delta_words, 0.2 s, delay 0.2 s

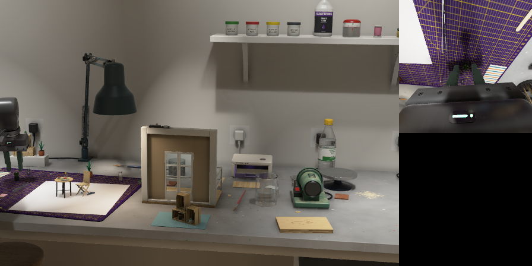R -652 566 2022, 0 98 21, -100 0 -2, 30. Base. Camera 624, 0 21 98, 100 -1 0

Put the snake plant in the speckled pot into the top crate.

R left 1 down 12 away 4 B500500500
